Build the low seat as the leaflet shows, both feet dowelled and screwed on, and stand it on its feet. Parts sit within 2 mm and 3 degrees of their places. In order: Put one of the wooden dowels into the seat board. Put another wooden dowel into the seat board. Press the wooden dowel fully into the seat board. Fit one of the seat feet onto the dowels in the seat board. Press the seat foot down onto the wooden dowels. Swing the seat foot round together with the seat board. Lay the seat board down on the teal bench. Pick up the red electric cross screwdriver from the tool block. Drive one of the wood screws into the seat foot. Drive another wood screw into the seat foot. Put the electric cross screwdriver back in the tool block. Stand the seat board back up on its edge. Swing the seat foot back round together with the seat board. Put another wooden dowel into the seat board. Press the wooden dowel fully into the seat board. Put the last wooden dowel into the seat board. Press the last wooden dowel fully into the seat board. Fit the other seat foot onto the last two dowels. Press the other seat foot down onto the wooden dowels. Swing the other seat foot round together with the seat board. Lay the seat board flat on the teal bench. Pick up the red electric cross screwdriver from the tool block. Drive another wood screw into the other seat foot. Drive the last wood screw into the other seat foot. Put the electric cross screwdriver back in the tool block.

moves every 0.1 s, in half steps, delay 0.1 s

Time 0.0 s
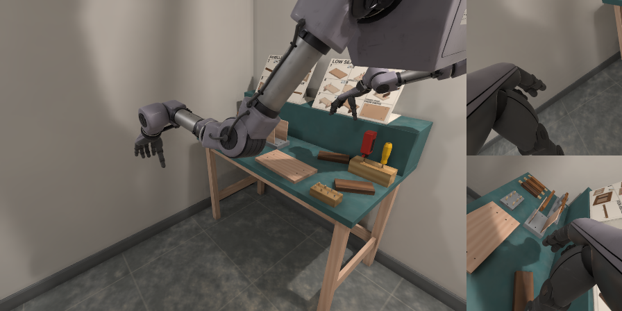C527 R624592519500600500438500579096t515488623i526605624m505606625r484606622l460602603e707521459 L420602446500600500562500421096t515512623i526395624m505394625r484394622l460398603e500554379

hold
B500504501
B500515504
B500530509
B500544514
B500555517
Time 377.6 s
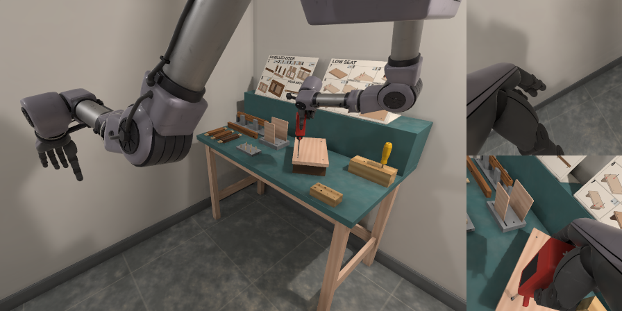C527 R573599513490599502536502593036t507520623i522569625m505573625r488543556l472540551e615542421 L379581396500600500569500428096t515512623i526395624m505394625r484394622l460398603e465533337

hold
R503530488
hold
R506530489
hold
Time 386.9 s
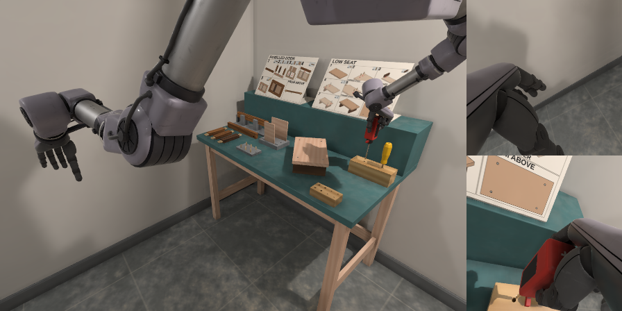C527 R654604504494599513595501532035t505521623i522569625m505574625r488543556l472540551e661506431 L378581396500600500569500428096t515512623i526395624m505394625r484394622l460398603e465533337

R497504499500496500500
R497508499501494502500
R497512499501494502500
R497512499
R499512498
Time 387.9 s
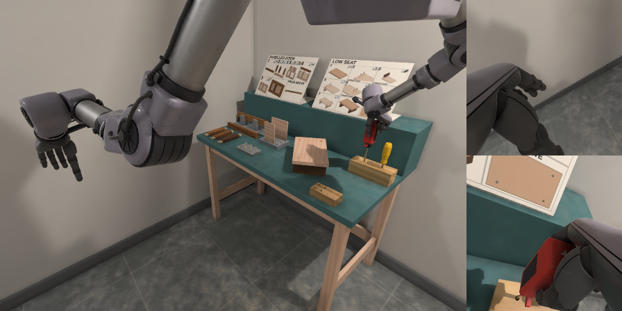C527 R653609505494599514593501536035t505521623i522568625m505573625r488543556l472540551e657513427 L379581396500600500569500428096t515512623i526395624m505394625r484394622l460398603e465533337

R499556489t514533490i499488496
R497542497
R501526502
R500522500t506533490i499485496
R500516500
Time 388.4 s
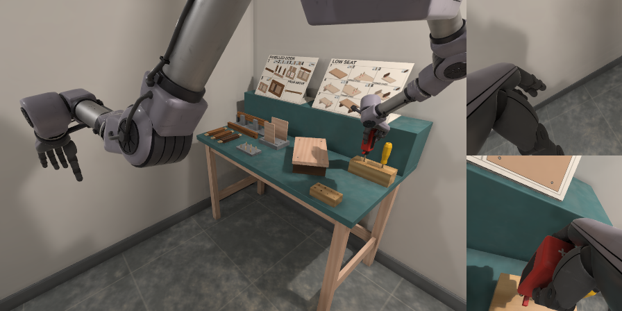C527 R653619504493599514593501536036t510521623i523570625m505573625r488543556l472540551e649522424 L379581396500600500569500428096t515512623i526395624m505394625r484394622l460398603e465533337

R501512502
Rt504533490
R500500500
hold
Rt504532490
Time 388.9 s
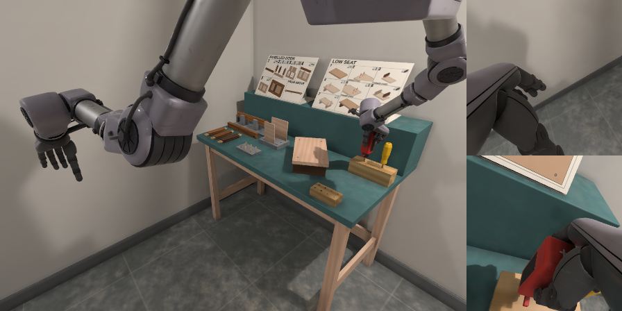C527 R653622504493599514593501536036t507521623i523570625m505573625r488543556l472540551e647524424 L378581396500600500569500428096t515512623i526395624m505394625r484394622l460398603e465533337

R501500502t503525494i499489497m500487496
Rt502509499i500496499m500495499
Rt502500500i500501500m500499500
Rt502500500m500501500
Rt501500500i500501500
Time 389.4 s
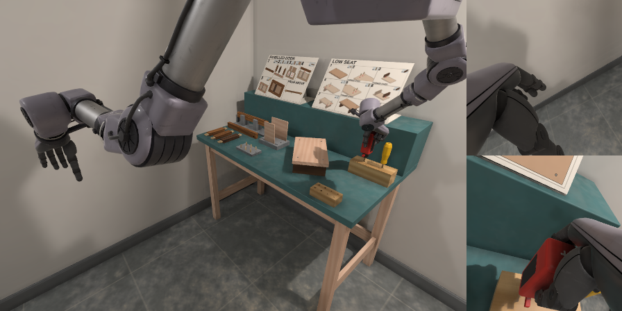C527 R653622504493599514593501536038t506519623i523570625m505574626r488543556l472540551e646525424 L378581396500600500569500428096t515512623i526395624m505394625r484394622l460398603e465533337

Rt501500500i500501500m500501500
Rt501498500i500503500m500503500
Rt503494500i501507500m500507499r500499503l500499502
Rt506491500i501510500m500510499r500498506l501498505
Rt506490501i501512500m500510500r500497507l501497506
Rt505491501i501512500m500510500r500499506l500499505
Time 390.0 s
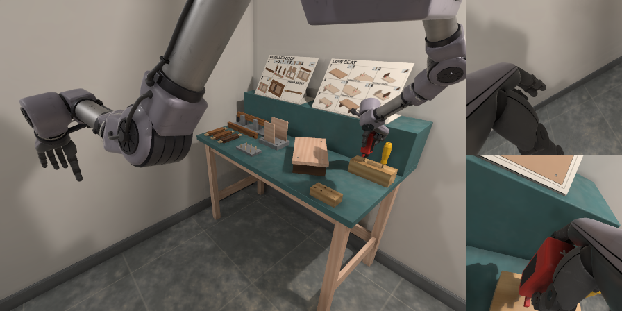C527 R653622504493599514593501536051t509513623i523577625m505582625r488542559l473539553e646525424 L379581396500600500569500428096t515512623i526395624m505394625r484394622l460398603e465533337

Rt503492501i501510500m500508500r500500504l500500504
Rm500504500
Rm500501500
Rr500500501
hold
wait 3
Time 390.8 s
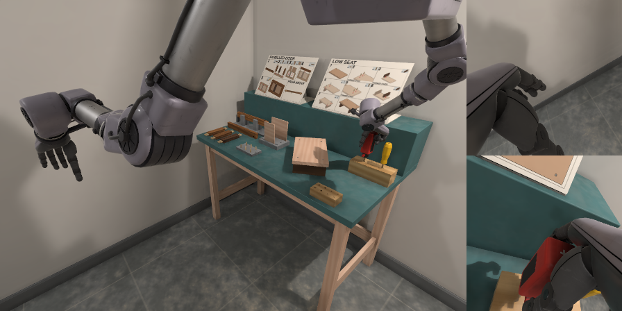C527 R653622504493599514593501536075t515502624i525591625m505592625r489540566l473538559e646525424 L379581396500600500569500428096t515512623i526395624m505394625r484394622l460398603e465533337

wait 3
R500498500
R500490500
R500480500
R500470500
R502464499
R500458500
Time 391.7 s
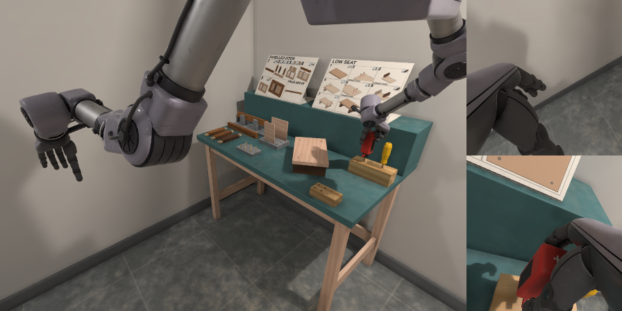C527 R653618504493599514593501536075t515502624i525591625m505592625r489540566l473538559e650522424 L379581396500600500569500428096t515512623i526395624m505394625r484394622l460398603e465533337

R501454502
R501440502
R501430502
R501434502
R500446500
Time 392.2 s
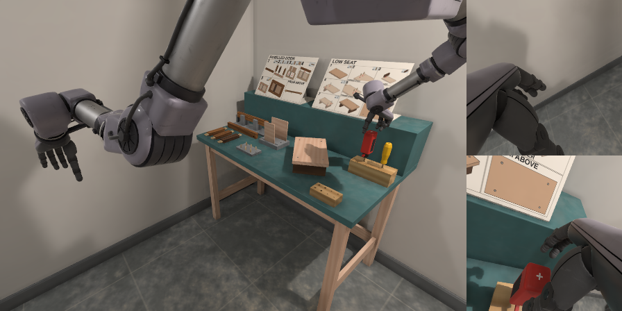C527 R654603504494599514593501536075t515502624i525591625m505592625r489540566l473538559e661507429 L379581396500600500569500428096t515512623i526395624m505394625r484394622l460398603e465533337

R499470498
R499490498
hold
hold
hold
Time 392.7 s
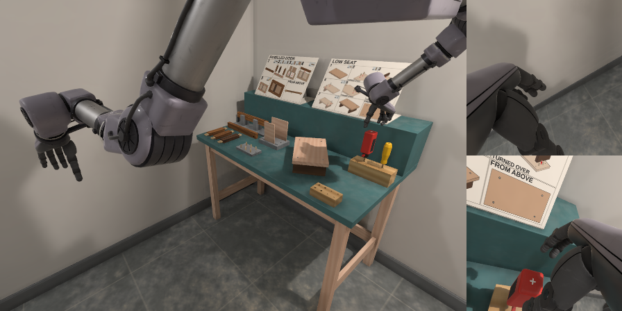C527 R653598504493599514593501536075t515502624i525591625m505592625r489540566l473538559e665496435 L378581396500600500569500428096t515512623i526395624m505394625r484394622l460398603e465533337

hold
hold
hold
hold
hold
